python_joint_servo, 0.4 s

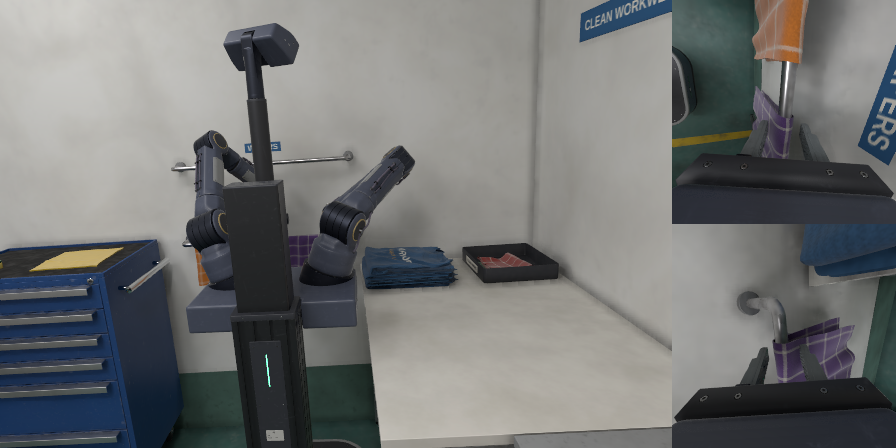R joints 28 53 42 120 -148 55 23, 567 -151 962, 82 2 -57, -57 -2 -82, 44. L joints -10 45 10 96 -60 37 -28, 564 84 966, 38 1 -92, 92 3 38, 45. Torso joints 577. Base. Camera -1236 -261 1420, 97 6 -22, 5 -100 -7
right.servo_j([0.496, 0.923, 0.728, 2.087, -2.575, 0.954, 0.398])
right.gripper.move(0.044)
left.servo_j([-0.178, 0.783, 0.168, 1.674, -1.043, 0.651, -0.486])
left.gripper.move(0.045)
torso.move(0.577)
base.move(0.000, 0.000, 0.000)

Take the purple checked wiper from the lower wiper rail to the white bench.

right.servo_j([0.493, 0.923, 0.728, 2.085, -2.571, 0.953, 0.397])
right.gripper.move(0.036)
left.servo_j([-0.177, 0.783, 0.169, 1.672, -1.042, 0.654, -0.489])
left.gripper.move(0.036)
base.move(0.000, 0.000, 0.001)
